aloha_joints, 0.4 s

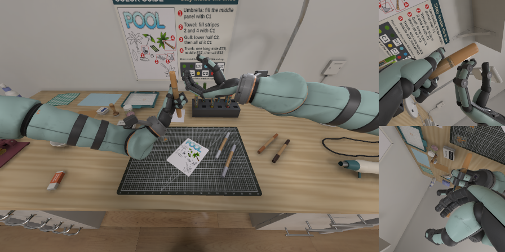R joints 103 72 -68 115 -41 2 -23, 597 -11 319, 47 67 58, 1 65 -76, 32, tips 13 17 104, 20 62 105, 5 62 105. L joints 124 56 -120 113 -39 -77 -75, 583 -8 245, -4 -90 43, -100 1 -7, 0, tips 55 -80 66, 20 -39 48, 4 -38 45. Torso joints 87. Base. Head 0 23. Camera 277 -1 428, 72 0 -69, 0 -100 0
[2.164, 0.978, -2.091, 1.977, -0.673, -1.351, -1.309, 0.00, 0.055, -0.080, 0.066, 0.020, -0.039, 0.048, 0.004, -0.038, 0.045, 1.804, 1.261, -1.194, 2.007, -0.711, 0.031, -0.404, 0.39, 0.013, 0.017, 0.104, 0.020, 0.062, 0.105, 0.005, 0.062, 0.105, 0.087, 0.000, 0.000, 0.000, 0.001, 0.400]

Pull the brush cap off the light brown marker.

[2.159, 0.974, -2.091, 1.972, -0.675, -1.352, -1.306, 0.00, 0.054, -0.080, 0.067, 0.019, -0.043, 0.046, 0.004, -0.043, 0.044, 2.436, 1.247, -1.941, 2.120, -0.367, -0.435, -0.612, 0.40, 0.013, 0.018, 0.104, 0.020, 0.062, 0.105, 0.005, 0.061, 0.106, 0.088, 0.000, 0.000, 0.000, 0.002, 0.400]
